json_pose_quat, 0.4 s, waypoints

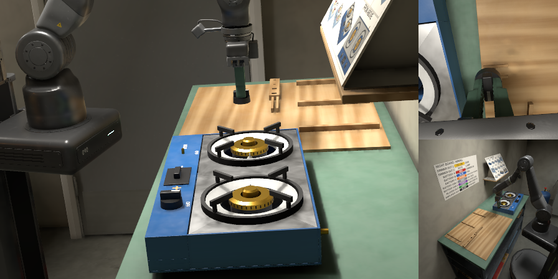R 527 59 972, 0 1 -100, -28 96 1, 12. Base. Camera 1037 -1394 1416, -36 87 -34, 93 35 -8
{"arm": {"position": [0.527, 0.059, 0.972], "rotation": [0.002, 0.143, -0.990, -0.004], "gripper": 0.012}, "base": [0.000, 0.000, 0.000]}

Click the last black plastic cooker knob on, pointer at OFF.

{"arm": {"position": [0.480, -0.102, 0.972], "rotation": [0.003, 0.156, -0.988, -0.002], "gripper": 0.000}}
